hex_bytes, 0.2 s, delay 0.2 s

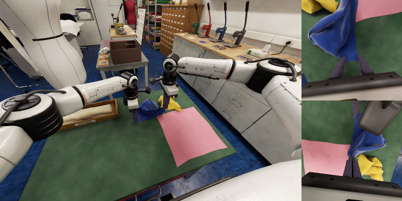R 86 428 408, 0 100 0, -24 0 97, 2. L -95 494 383, 0 100 0, 23 0 -97, 50. Base. Head -17 43. Camera 1298, 0 68 73, 100 0 0

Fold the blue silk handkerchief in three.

800800800800800800F508127F98248047FE7E69CD800800800800800
